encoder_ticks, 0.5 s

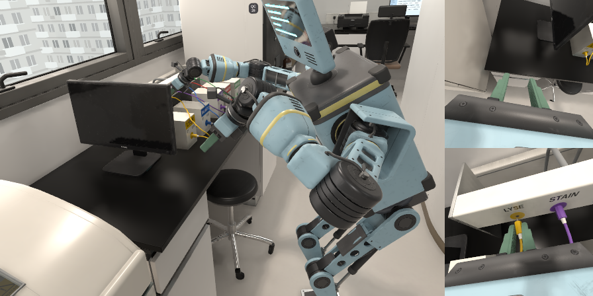R joints 125 55 -86 70 62 -60 40, 731 -501 1034, 70 -23 -68, -33 -95 -2, 13. L joints 134 66 -72 128 87 -77 40, 487 234 1118, 62 -29 -73, -42 -91 0, 40. Torso joints 372. Base. Camera 420 1025 1504, 4 -89 -45, -100 -1 -6
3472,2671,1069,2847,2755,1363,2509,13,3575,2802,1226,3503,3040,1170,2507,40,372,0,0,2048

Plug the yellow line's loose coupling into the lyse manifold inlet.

3490,2651,1042,2808,2769,1381,2503,0,3577,2800,1227,3500,3041,1168,2507,40,371,0,0,2048
